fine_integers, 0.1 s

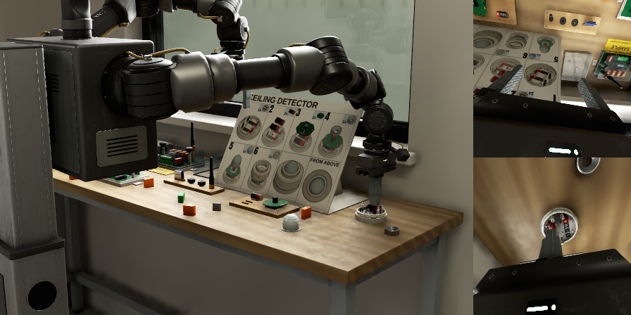R 665 -328 45, 0 0 -100, -99 -11 0, 0. L 606 153 249, 0 0 -100, 0 100 0, 110. Base. Camera -606 -1326 526, 62 75 -23, 77 -64 -1
66497,-32806,4454,23425,-20919,-14,0,60555,15284,24861,-6,31407,-4,11000,0,0,0

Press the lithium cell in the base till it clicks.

66513,-32808,3114,23439,-20903,-16,0,60658,15259,24786,-6,31418,2,11000,10,0,1
